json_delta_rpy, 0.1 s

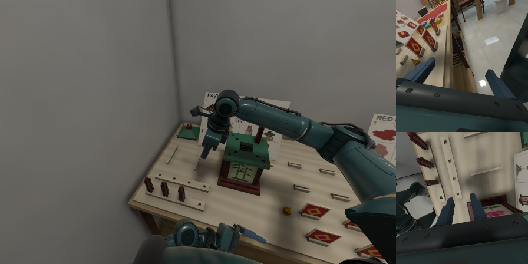R 468 -147 207, 14 22 -97, 86 -52 0, 35. L 163 -195 58, -44 -81 -39, -60 58 -55, 110. Base. Camera 113 -22 590, 76 -20 -62, -26 -97 0

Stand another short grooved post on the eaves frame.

{"right": {"position": {"x": -10.3, "y": 18.4, "z": -9.4}, "grip": 0.35}}
